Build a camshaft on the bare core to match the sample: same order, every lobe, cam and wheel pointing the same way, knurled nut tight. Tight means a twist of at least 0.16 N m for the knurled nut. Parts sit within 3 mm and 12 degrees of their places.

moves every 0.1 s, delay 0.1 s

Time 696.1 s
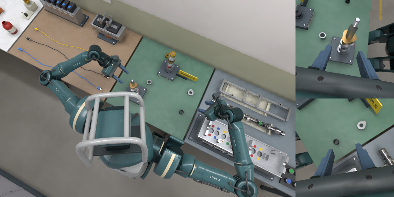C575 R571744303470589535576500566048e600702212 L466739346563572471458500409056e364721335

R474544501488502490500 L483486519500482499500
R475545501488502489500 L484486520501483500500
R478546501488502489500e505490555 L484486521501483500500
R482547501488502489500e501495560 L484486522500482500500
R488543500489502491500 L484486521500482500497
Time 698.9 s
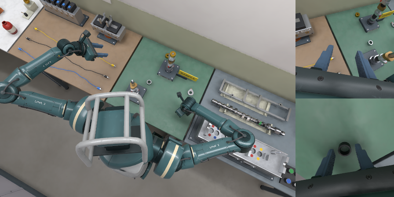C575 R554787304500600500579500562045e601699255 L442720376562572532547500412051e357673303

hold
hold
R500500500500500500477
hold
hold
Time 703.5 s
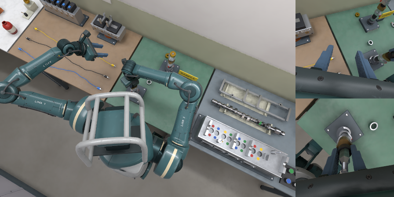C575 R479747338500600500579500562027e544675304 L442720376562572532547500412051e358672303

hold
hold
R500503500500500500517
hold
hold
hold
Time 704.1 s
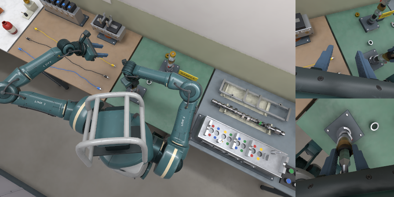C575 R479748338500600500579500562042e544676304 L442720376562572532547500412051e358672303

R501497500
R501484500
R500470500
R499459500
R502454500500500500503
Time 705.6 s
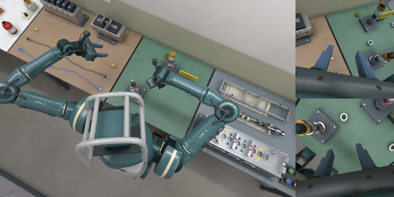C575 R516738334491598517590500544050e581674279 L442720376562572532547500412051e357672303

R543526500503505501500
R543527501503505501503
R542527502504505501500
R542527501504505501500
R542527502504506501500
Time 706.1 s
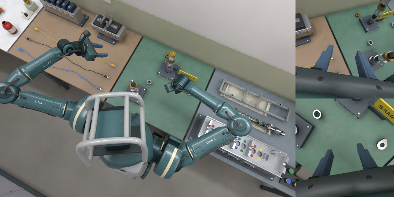C575 R539753334490596525593500536053e595686265 L442720376562572532547500412051e358672303

R542528503504506501500e514518477
R541530504504506501500e512516478
R540531504505506501500
R539532505506507502500
R535533505506508502500
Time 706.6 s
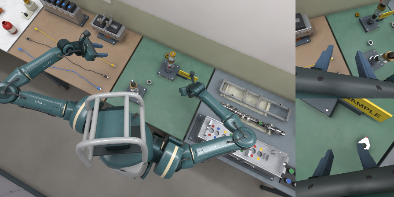C575 R562770336491594533597500525053e601697253 L442720376562572532547500412051e358672303

R525531504506507501500
R515525503505506500500
R506514501503504500500
hold
R500500500
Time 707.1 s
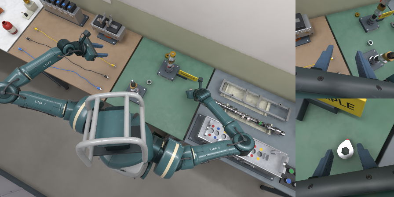C575 R572782337494591542599500515053e602703251 L442720376562572532547500412051e358672303

hold
R500501501
R499505502
R499510503
R499512502
R500510500e499501504
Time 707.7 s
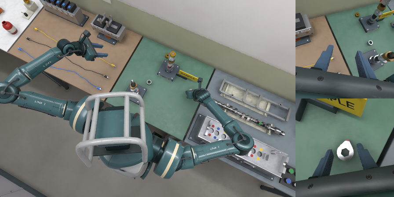C575 R572785338494591542599500515053e602705253 L442720376562572532547500412051e358672303

R500506500
hold
R500500500
R500500500500500500480
hold
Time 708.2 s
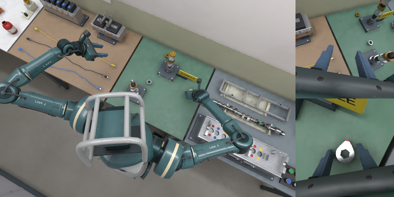C575 R572788338494591542599500515053e602705253 L442720376562572533547500412051e358672303

hold
hold
hold
hold
R500497499
R498485499500498500500
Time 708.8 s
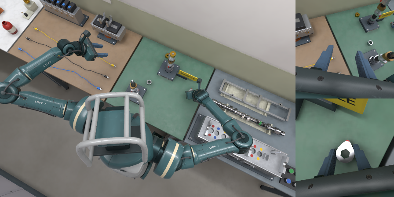C575 R572787338494591542599500515038e602704253 L442720376562572532547500412051e358672303

R493470499501494500500
R481463495500490500500
R469462492500488500500
R462464491500488500500e498482500
R459467491500489500500
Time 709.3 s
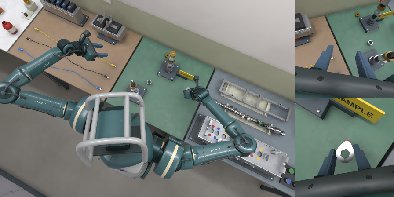C575 R559769335487590541595500532038e602697250 L442720376562572532547500412051e358672303

R457469491499489500500
R456471490499489500500
R456471491500489500500
R456471492500490500500
R456471493500490501500e488479519
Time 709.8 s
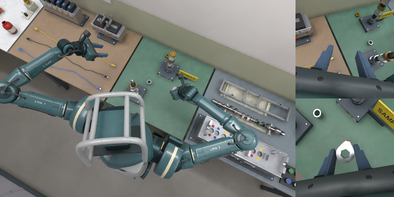C575 R535752330479591537587499550038e598688257 L442720376562572532547500412051e358672303

R456471494500490501500e485477520
R456470495500490500500
R455471495500489500500
R455471497500489500500
R455472499500489500500
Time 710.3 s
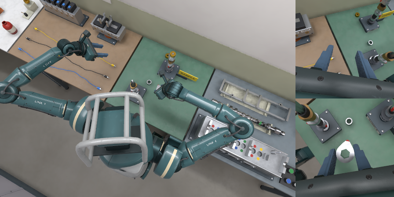C575 R511736328473591532575499566038e588676270 L442720376562572532547500412051e358672303

R454474502500488501500
R455477504500487501500e473487526
R462484507500488501500
R471492508500490500500
R485498505500494500500
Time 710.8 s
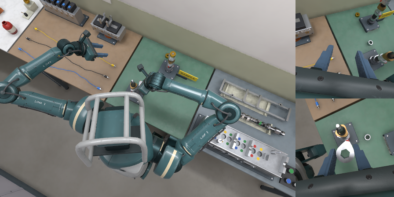C575 R489726331466591524559500581038e575671284 L442720376562572533547500412051e358672303

R496500502
hold
hold
hold
hold
R491499507
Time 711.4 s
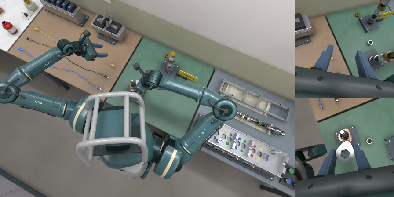C575 R488726331466591524557500582038e574671285 L442720376562572532547500412051e358672303

R481499515
R476501518
R478504516
R487510509
R496515503
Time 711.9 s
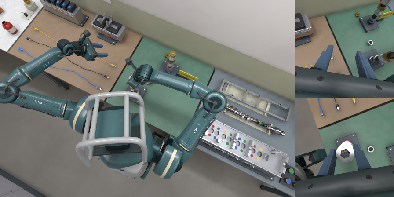C575 R478728339466591524557500582038e564672293 L442720376562572533547500412051e358672303

R500516500
R500515500
R500514499
R500513499
R501513500e500502501
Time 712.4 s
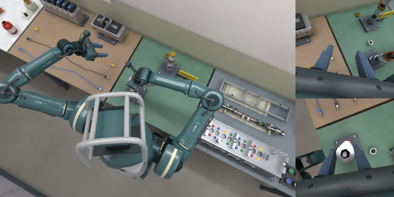C575 R478736339465591524557500582038e564675295 L442720376562572533547500412051e358672303

R500513500e499502502
R500512500e500503502
R501511500e500503502
R501506500
hold
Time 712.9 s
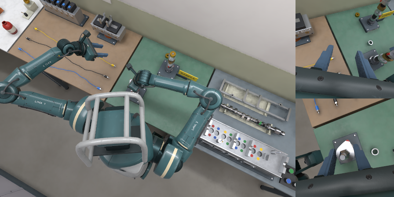C575 R478742339465591524557500582038e564676296 L442720376562572533547500412051e358672303

R500501500500500500500
hold
R500502500500500500516
hold
hold
hold
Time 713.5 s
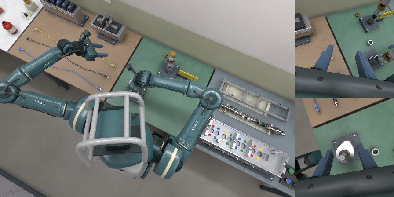C575 R478742339465591524557500582054e564677296 L442720376562572532547500412051e358672303

R502498499
R511491493
R522485487500501500500
R532488487500505500500
R536497494500511499497
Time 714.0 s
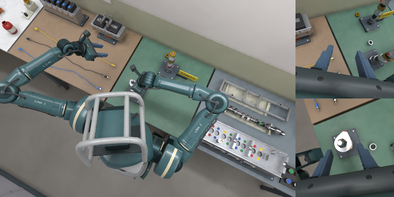C575 R486738334466590526560500580054e572675289 L442720376562572532547500412051e358672303

R534515509499514499500
R530531523498516499496
R524540530499516499500e498512509
R518542531500516499500e491512515
R512543529500517500500
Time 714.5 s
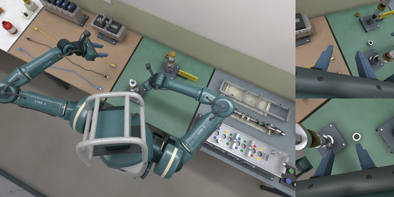C575 R502754345476591532580500559049e575680289 L442720376562572532547500412051e358672303

R507544528501518500500
R502543523502519500500
R498539517502518501500
R497533510501515501500
R497526504501512500500
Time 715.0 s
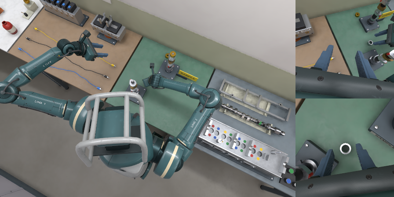C575 R503776356487591540595501531049e567691300 L442720376562572533547500412051e358672303

R498514501501507500500
R499504500
R500500500
hold
R500501500
R500505501
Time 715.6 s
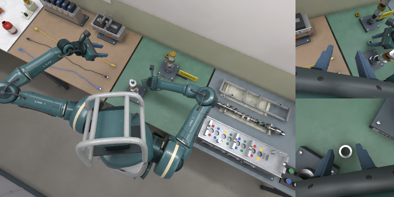C575 R503780356489591541597500525049e566693301 L442720376562572532547500412051e358672303

R500510501e496503503
R499512500
R500511501
R500510500
R500508500
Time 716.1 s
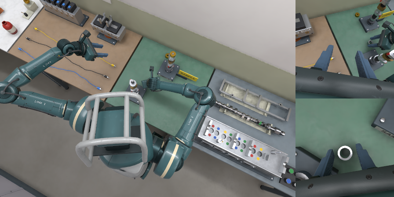C575 R503785357489591541597500525049e564696303 L442720376562572532547500412051e358672303

hold
R500501500
R500500500500500500476
hold
hold
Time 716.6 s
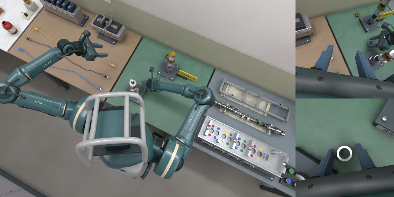C575 R503787357489591541597500525039e564697303 L442720376562572532547500412051e358672303

hold
hold
hold
R500498500
R500486499500499500500
R501473497500497500500
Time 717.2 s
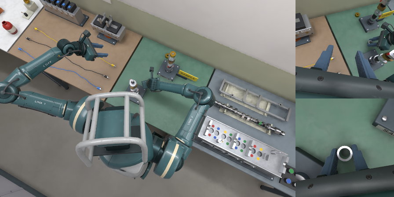C575 R503786357489591541597500525031e565696302 L442720376562572532547500412051e358672303

R503463490500495500500
R503458484500493500500e513469482
R503458479500492499500e514468479
R501459476500493499500e513472478
R498460474499494500500e512475478
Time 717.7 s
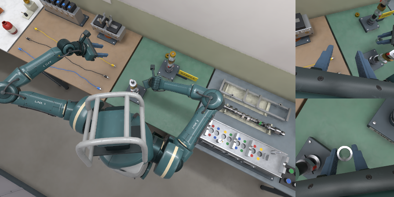C575 R504765349485590540593500536031e572681293 L442720376562572532547500412051e358672303

R496460474499493500500e509476478
R492460475500493500500
R488460476500493500500
R484460478499493500500
R481461480499493500500
